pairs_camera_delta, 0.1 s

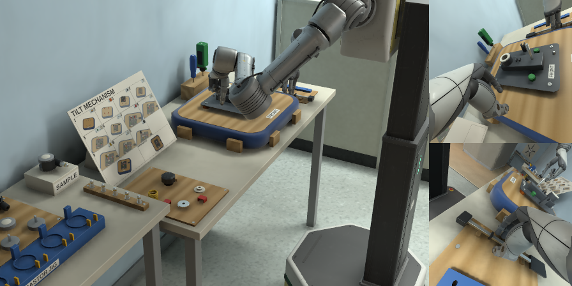R 339 -223 2712, 0 88 48, -48 42 -77, 28, tips 15 29 134, 26 72 135, 6 73 135, -11 43 71. L 24 -169 2328, 0 88 47, 25 46 -85, 18, tips 15 -27 134, 17 -75 136, 7 -47 80, -11 -44 71. Base. Camera 1116, 0 -88 -48

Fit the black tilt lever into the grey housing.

R: position x=+0 y=+0 z=+0 grip=-1 thumb thumb_x=+0 thumb_y=+0 thumb_z=+0 index index_x=+0 index_y=+0 index_z=+0 middle middle_x=+0 middle_y=+0 middle_z=+0 ring ring_x=+0 ring_y=+0 ring_z=+0 | L: position x=-8 y=+33 z=-43 rotation rx=+0.0 ry=+5.0 rz=+2.4 grip=+1 thumb thumb_x=+0 thumb_y=+0 thumb_z=+0 index index_x=+0 index_y=+0 index_z=+0 middle middle_x=+0 middle_y=+1 middle_z=+0 ring ring_x=+0 ring_y=+0 ring_z=+0 | base forward=+0 left=+0 turn_left=+0.0
